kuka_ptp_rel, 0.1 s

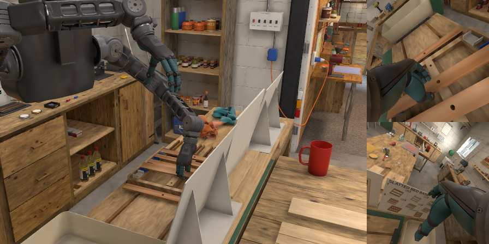R joints 121 17 -100 84 -95 77 -112, 592 9 590, 0 0 -100, 100 0 0, 96, tips 15 -12 123, 21 106 124, 4 106 125, -13 107 122. L joints -3 56 -21 99 71 -63 -59, 380 366 76, -9 24 -97, -30 92 26, 32, tips 15 -25 124, 23 -71 125, 7 -71 125, -10 -43 55. Torso joints 603. Base. Camera 1316 -745 866, -61 71 -35, 76 65 2

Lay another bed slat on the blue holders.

L: PTP_REL {A1 0.35, A2 -0.32, A3 -0.28, A4 -0.11, A5 -0.31, A6 -0.11, A7 0.19}
L: GRIP(16.9)
